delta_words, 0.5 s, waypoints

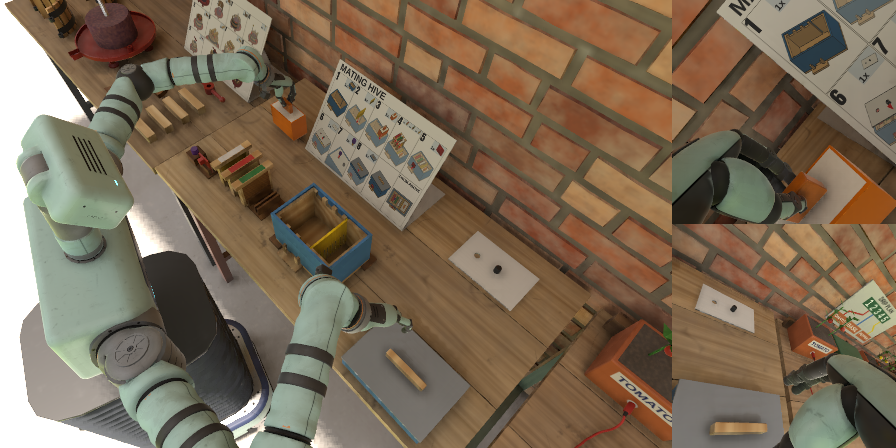R 80 814 282, 0 100 0, 100 0 8, 81, tips 13 -10 103, 18 89 104, 3 90 105. L -152 939 1030, 1 100 0, -79 0 -62, 7, tips 14 -33 105, 18 -52 106, 3 -52 106. Base. Camera 1071, 0 85 53, 100 0 0

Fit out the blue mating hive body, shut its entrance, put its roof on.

R left 1 near 1 tipaway 0 L right 13 up 101 near 46 cw 17 close 7t500484494i499509497m501508497
